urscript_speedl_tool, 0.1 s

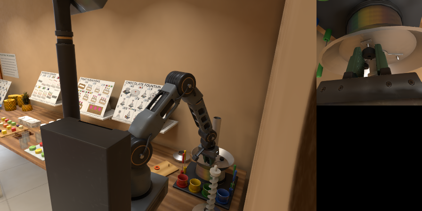R 304 578 929, 22 95 23, -73 0 69, 24. Base. Camera 727, 1 28 96, 100 -4 0

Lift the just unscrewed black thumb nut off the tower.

speedl(in_tool([-0.012, 0.110, -0.009, 0.00, 0.00, 0.00]), a=5)
rq_move(216)
set_base([0.000, 0.000, 0.00])
